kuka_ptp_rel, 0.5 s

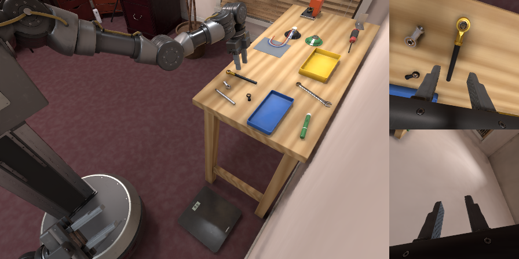R joints 31 24 -68 103 8 13 77, 481 69 177, 35 89 30, -80 11 59, 36. L joints 38 46 56 48 22 -98 -88, 378 844 75, 28 1 -96, -3 100 0, 45. Torso joints 735. Camera 747 85 683, -40 46 -79, 79 61 -5

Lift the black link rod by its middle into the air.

R: PTP_REL {A1 -3.58, A2 -3.16, A3 1.04, A4 -3.96, A5 2.18, A6 4.02, A7 2.93}
L: PTP_REL {A1 0.02, A2 0.02, A3 0.01, A4 -0.06, A5 -0.01, A6 0.03, A7 0.00}
